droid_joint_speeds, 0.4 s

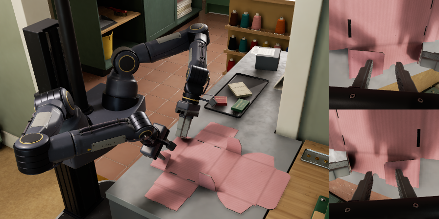R joints 46 65 74 113 -63 56 55, 422 -61 50, 0 55 -83, 0 -83 -55, 40. L joints 45 65 74 113 -64 55 56, 422 58 48, 0 -55 -84, 0 -84 55, 40. Torso joints 516. Base. Camera 1002 -901 888, -47 69 -55, 84 54 -4

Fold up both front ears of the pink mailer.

[-0.14, -0.17, 0.12, -0.06, 0.13, 0.19, 0.12, 0.59, -0.13, -0.16, 0.13, -0.07, 0.13, 0.19, 0.12, 0.59, -0.001, 0.000, 0.000, 0.000]
